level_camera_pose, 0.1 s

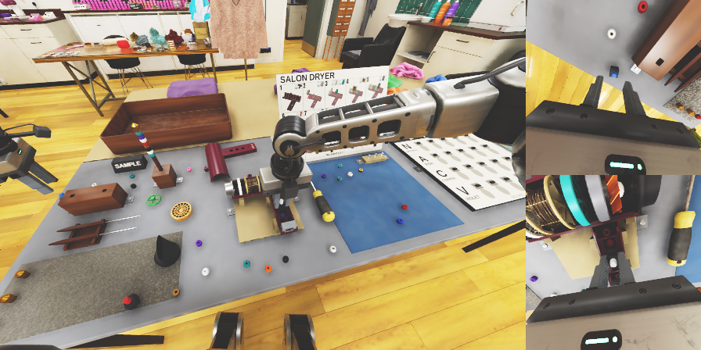R 50 395 269, -1 100 0, 97 1 23, 18. L -606 377 317, 0 100 0, 53 0 -85, 36. Base. Head 1 47. Camera 453, 0 73 68, 100 0 0
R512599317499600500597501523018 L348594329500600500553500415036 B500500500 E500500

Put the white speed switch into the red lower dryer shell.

R512599317500600500597500523000 L349602329500600500555500417036
